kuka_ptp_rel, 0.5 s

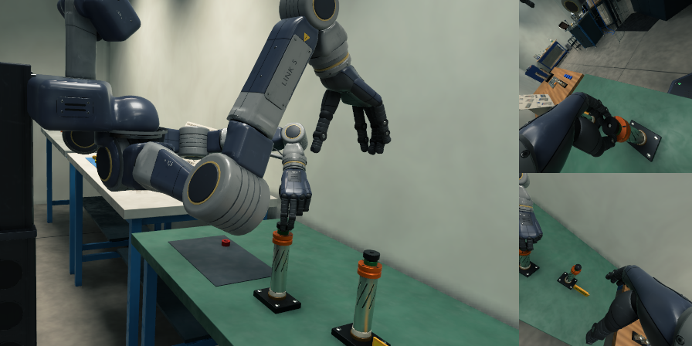R joints 80 95 -27 84 85 -116 3, 375 -460 462, 0 0 -100, 100 0 0, 96, tips 15 -12 123, 21 106 124, 4 106 125, -13 107 122, -28 104 102. L joints -10 87 -72 37 109 -88 -74, 507 -142 215, 1 0 -100, 52 86 0, 25, tips 17 -25 124, 23 -69 126, 5 -63 125, -10 -43 56, -22 -42 51. Torso joints 579. Base. Camera -160 -1034 549, 53 83 -19, 85 -53 8

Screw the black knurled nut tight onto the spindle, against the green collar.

R: PTP_REL {A1 -0.03, A2 0.20, A3 0.16, A4 0.40, A5 0.21, A6 -0.18, A7 0.51}
L: PTP_REL {A1 -2.08, A2 0.49, A3 0.63, A4 -4.28, A5 0.22, A6 -3.60, A7 -6.24}
L: GRIP(0.0)
L: SET_thumb({thumb_x 5.8, thumb_y -0.2, thumb_z 0.3})
L: SET_index({index_x 0.5, index_y -2.3, index_z 0.8})
L: SET_middle({middle_x 0.0, middle_y 0.0, middle_z 0.2})
SET_base({forward -0.1, left -0.2, turn_left -0.04})
